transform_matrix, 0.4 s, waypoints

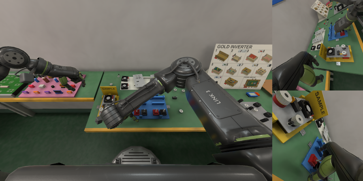R 338 0 31, 3 -50 -86, 100 4 1, 59, tips 15 -5 125, 15 94 126, 7 43 74, -10 41 64, -21 39 59. L 417 304 147, 0 0 -100, -58 82 0, 19, tips 15 -23 124, 15 -71 126, 7 -44 74, -10 -40 66, -21 -39 60. Base. Head 0 50. Camera 98 3 499, 64 0 -77, 0 -100 0
right matrix: -0.032 0.999 0.029 0.338 0.864 0.042 -0.502 0.000 -0.503 0.009 -0.864 0.031; gripper: 0.059; thumb: 0.015 -0.005 0.125; index: 0.015 0.094 0.126; middle: 0.007 0.043 0.074; ring: -0.010 0.041 0.064; little: -0.021 0.039 0.059
left matrix: -0.815 -0.579 -0.001 0.417 -0.579 0.815 -0.003 0.304 0.003 -0.002 -1.000 0.147; gripper: 0.019; thumb: 0.015 -0.023 0.124; index: 0.015 -0.071 0.126; middle: 0.007 -0.044 0.074; ring: -0.010 -0.040 0.066; little: -0.021 -0.039 0.060
base: 0.000 0.000 0.000
head: -0.002 0.872

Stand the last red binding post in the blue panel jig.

right matrix: -0.042 0.999 0.029 0.342 0.866 0.051 -0.498 -0.001 -0.499 0.005 -0.867 0.048; gripper: 0.064; index: 0.016 0.104 0.124; middle: 0.006 0.043 0.074; ring: -0.010 0.040 0.065
left matrix: -0.815 -0.579 -0.002 0.417 -0.579 0.815 -0.003 0.303 0.003 -0.001 -1.000 0.147; thumb: 0.015 -0.022 0.125; little: -0.022 -0.039 0.059
